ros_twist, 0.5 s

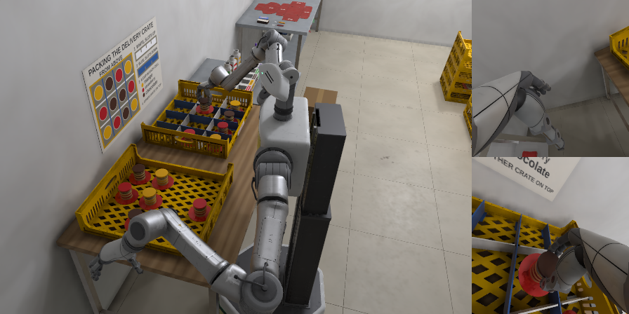R 470 -712 883, 0 0 -100, 79 -62 0, 50, tips 13 16 134, 26 82 136, 7 82 135, -11 46 60. L 506 521 1031, 0 0 -100, -99 -17 0, 104, tips 9 10 133, 25 -112 135, 6 -113 135, -11 -113 131. Base. Camera 106 1168 2032, 7 -77 -63, -99 -11 2

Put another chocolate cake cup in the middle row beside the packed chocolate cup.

right_twist: {linear: {x: 0.001, y: -0.001, z: -0.108}, angular: {x: 0.00, y: 0.00, z: 0.00}}
right_gripper: {position: 0.036}
right_thumb: {thumb_x: 0.000, thumb_y: 0.000, thumb_z: 0.000}
right_index: {index_x: 0.000, index_y: 0.000, index_z: 0.000}
right_middle: {middle_x: 0.000, middle_y: 0.000, middle_z: 0.000}
right_ring: {ring_x: 0.000, ring_y: 0.000, ring_z: 0.000}
left_twist: {linear: {x: 0.001, y: -0.001, z: 0.000}, angular: {x: 0.00, y: 0.00, z: 0.00}}
left_gripper: {position: 0.104}
left_thumb: {thumb_x: 0.000, thumb_y: 0.000, thumb_z: 0.000}
left_index: {index_x: 0.000, index_y: 0.000, index_z: 0.000}
left_middle: {middle_x: 0.000, middle_y: 0.000, middle_z: 0.000}
left_ring: {ring_x: 0.000, ring_y: 0.000, ring_z: 0.000}
cmd_vel: {linear: {x: 0.000, y: 0.000}, angular: {z: 0.000}}
